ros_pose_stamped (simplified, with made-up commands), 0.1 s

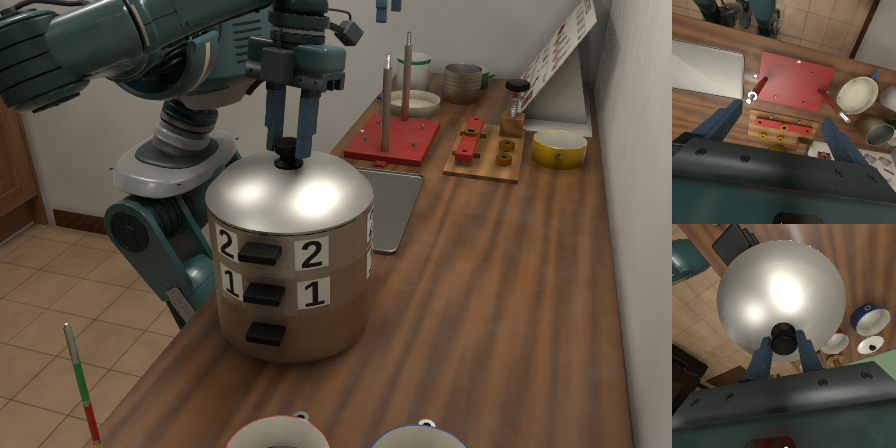R 321 -359 260, -5 -18 -98, 97 -26 0, 33. L 282 281 298, 0 0 -100, 0 100 0, 110. Base. Camera 601 -1021 552, -27 83 -49, 95 32 0
right_pose: {position: {x: 0.3205, y: -0.3586, z: 0.2596}, orientation: {x: 0.789, y: 0.607, z: -0.074, w: 0.055}}
right_gripper: {position: 0.0331}
left_pose: {position: {x: 0.2821, y: 0.2810, z: 0.2984}, orientation: {x: 0.000, y: -1.000, z: 0.000, w: 0.000}}
left_gripper: {position: 0.1100}
base: {forward: 0.0000, left: 0.0000, turn_left: 0.000}

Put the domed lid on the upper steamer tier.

right_pose: {position: {x: 0.3214, y: -0.3583, z: 0.2576}, orientation: {x: 0.789, y: 0.607, z: -0.073, w: 0.055}}
right_gripper: {position: 0.0298}
left_pose: {position: {x: 0.2822, y: 0.2812, z: 0.2983}, orientation: {x: 0.000, y: -1.000, z: 0.001, w: 0.000}}
